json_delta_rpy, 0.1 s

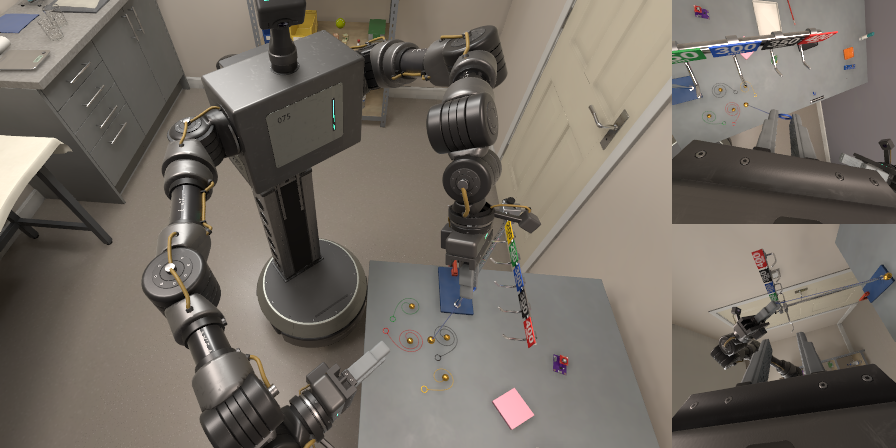R 674 -218 499, -7 99 -7, -4 -8 -100, 36. L 677 -16 507, 45 -19 -87, 31 -89 35, 18. Base. Camera 785 -365 1106, -49 33 -81, 58 81 -2

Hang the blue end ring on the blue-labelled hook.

{"left": {"position": {"x": -0.3, "y": 5.1, "z": 0.7}, "rotation": {"roll": -0.5, "pitch": 0.3, "yaw": 4.0}, "grip": 0.12}}
